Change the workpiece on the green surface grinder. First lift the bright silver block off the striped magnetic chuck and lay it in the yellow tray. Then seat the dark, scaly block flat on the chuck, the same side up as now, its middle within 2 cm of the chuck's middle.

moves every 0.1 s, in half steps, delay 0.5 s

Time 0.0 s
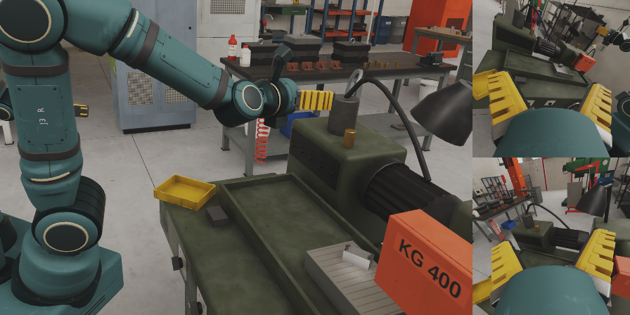C525 R538556448571507570570496429087e434515385 L400594509600507504506469405087e325521466

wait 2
R506506500501500504500
R515512501501502508500
R525522504501504515500
R532530505501506521500
R540540504501508525500
R548550503500510530500
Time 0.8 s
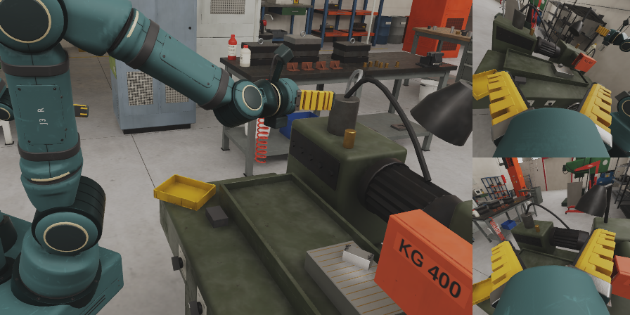C525 R538556448571507570570497429087e434515385 L400594509600507504506469405087e325521466

R553560504502512533500
R554568508501514536500
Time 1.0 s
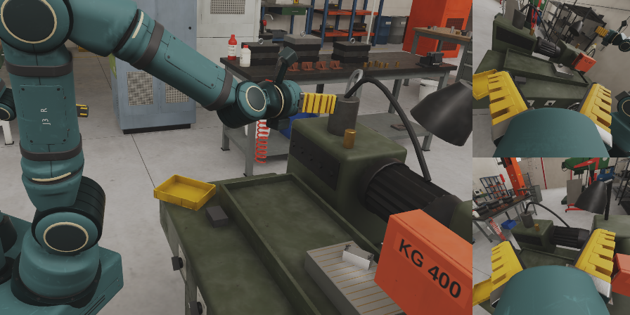C525 R541558448571510569570500428087e436515385 L400594509600507504506469405087e325521466

R557578509499518539500
R557586509498522539500
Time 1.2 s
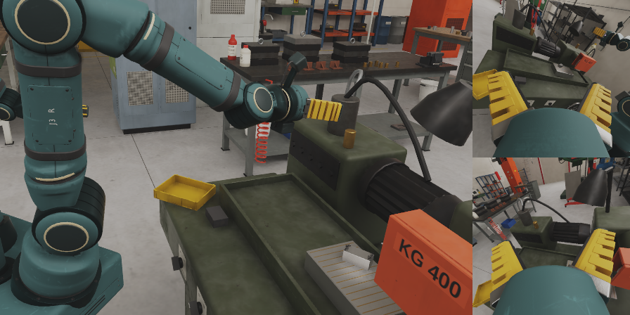C525 R544562449572516568568506427087e439515386 L400594509600507504506469405087e325521466

R557596509494524543500
R553600510494528541500
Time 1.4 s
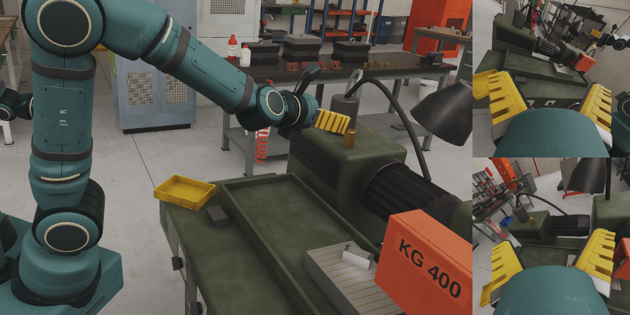C525 R550568449572524565564514424087e445515387 L400594509600507504506469405087e325521466

R550602509492530537500
R544606509490532536500
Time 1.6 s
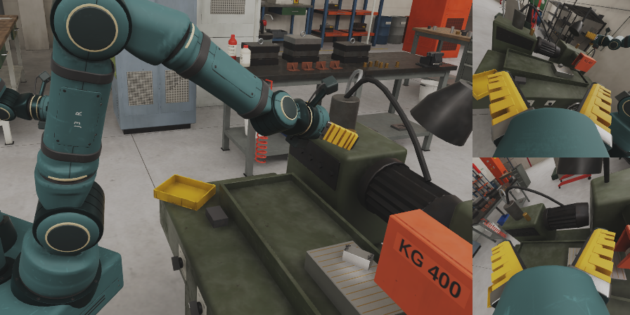C525 R556576450572534561556523421087e453517389 L400594509600507504506469405087e325521466

R540604509487536533500e570542562
R534602511483538530500
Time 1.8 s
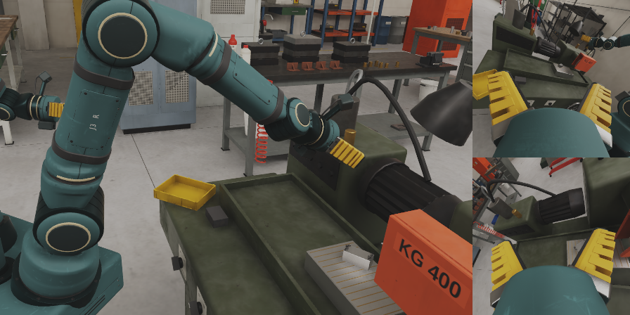C525 R563586451570546554545530416087e462519391 L400594509600507504506469405087e325521466

R531598503483540523500
R521590509483536517500
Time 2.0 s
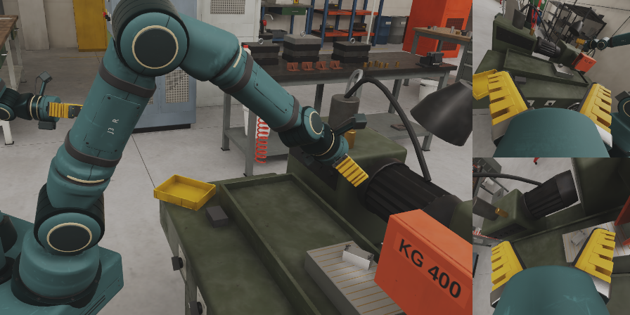C525 R568597453568558546531534411087e471523395 L400594509600507504506469405087e325521466

R515584512480536514500
R512576510480536510500e537556565
